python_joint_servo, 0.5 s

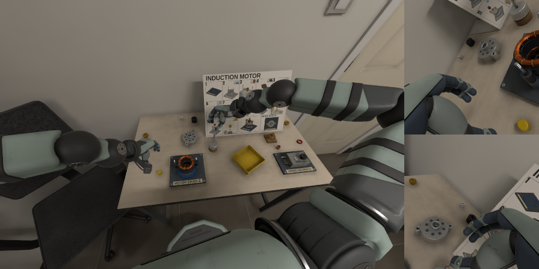R joints 144 57 42 121 36 -5 -26, 484 -177 153, -6 39 -92, 99 16 0, 32, tips 13 17 104, 20 62 105, 5 61 105, -8 34 56. L joints 131 37 59 132 49 12 -28, 433 89 102, 0 2 -100, -87 50 1, 54, tips 13 -7 104, 20 -74 105, 5 -73 105, -8 -34 55. Torso joints 633. Base. Head -16 51. Camera 127 -22 561, 61 -18 -78, -28 -96 0
right.servo_j([2.513, 0.992, 0.739, 2.112, 0.632, -0.088, -0.451])
right.gripper.move(0.032)
right.move_thumb(0.013, 0.017, 0.104)
right.move_index(0.020, 0.062, 0.105)
right.move_middle(0.005, 0.061, 0.105)
right.move_ring(-0.008, 0.034, 0.056)
left.servo_j([2.289, 0.637, 1.030, 2.295, 0.852, 0.203, -0.487])
left.gripper.move(0.054)
left.move_thumb(0.013, -0.007, 0.104)
left.move_index(0.020, -0.074, 0.105)
left.move_middle(0.005, -0.073, 0.105)
left.move_ring(-0.008, -0.034, 0.055)
torso.move(0.633)
base.move(0.000, 0.000, 0.000)
head.move(-0.282, 0.885)

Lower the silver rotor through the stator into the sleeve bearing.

right.servo_j([2.439, 1.146, 0.703, 2.035, 0.485, -0.346, -0.660])
right.move_thumb(0.013, 0.017, 0.105)
right.move_ring(-0.009, 0.034, 0.056)
left.servo_j([2.361, 0.803, 0.936, 2.249, 0.915, 0.167, -0.513])
left.gripper.move(0.046)
left.move_thumb(0.012, -0.009, 0.104)
left.move_index(0.020, -0.069, 0.105)
left.move_middle(0.005, -0.069, 0.105)
